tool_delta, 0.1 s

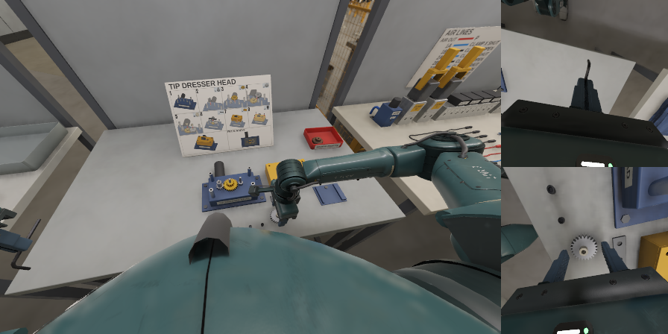R 92 520 238, -1 100 1, -18 -1 98, 61. L -459 350 94, 0 100 0, -98 0 -18, 4. Base. Head -10 50. Camera 1398, 0 77 64, 100 0 0

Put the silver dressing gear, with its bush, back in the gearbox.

R500500512 L500500500500500500497 B500500500 E500500
